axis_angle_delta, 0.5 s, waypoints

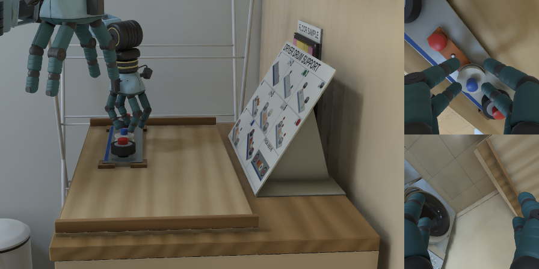R 570 -20 305, 0 0 -100, 0 100 0, 112, tips 19 -66 131, 19 66 131, -19 66 131, -19 -66 131. L 288 480 74, 0 5 -100, 100 -9 0, 27, tips 19 22 131, 19 -22 131, -19 -21 131, -19 21 131. Base. Camera 1146 -657 473, -47 83 -29, 87 50 1

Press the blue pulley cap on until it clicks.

right position: 0.0 0.0 0.0; rotation: -0.56 -0.81 0.18 0.1
left position: 0.0 0.0 1.0; rotation: 0.22 0.93 -0.29 0.2; gripper: 2.6; thumb: 0.0 -0.2 0.0; index: 0.0 0.2 0.0; middle: 0.0 0.2 0.0; ring: 0.0 -0.2 0.0
base: 0.0 0.0 0.0
